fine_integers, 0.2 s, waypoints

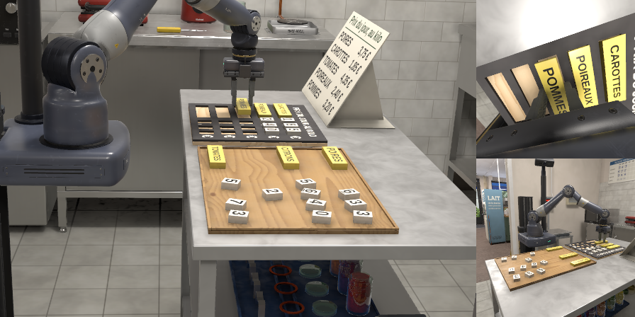R 474 424 47, 0 0 -100, 100 0 0, 35. Base. Camera 267 -1739 594, 9 95 -31, 100 -8 4
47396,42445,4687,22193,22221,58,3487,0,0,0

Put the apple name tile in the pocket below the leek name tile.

47471,42392,4595,22193,22220,81,2579,8,-3,3
